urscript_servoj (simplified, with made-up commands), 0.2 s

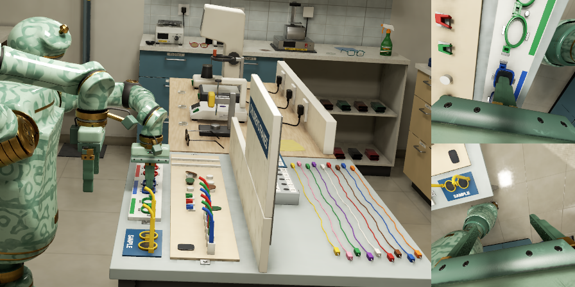R joints 34 139 -12 131 164 -91 45, 286 -379 228, 0 0 -100, 0 -100 0, 110. L joints 94 43 -88 123 121 -110 26, 405 152 27, 0 0 -100, -100 0 0, 0. Torso joints 289. Base. Camera 436 -1874 751, 7 96 -28, 100 -6 6
right: servoj([0.5862, 2.4301, -0.2038, 2.2783, 2.8570, -1.5893, 0.7925])
right: rq_move(0)
left: servoj([1.6354, 0.7423, -1.5418, 2.1474, 2.1066, -1.9227, 0.4548])
left: rq_move(255)
set_torso([0.289])
set_base([0.000, 0.000, 0.0000])

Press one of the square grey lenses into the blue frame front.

left: servoj([1.6184, 0.7410, -1.5443, 2.1433, 2.0853, -1.9156, 0.4487])
set_base([0.000, 0.000, -0.0002])
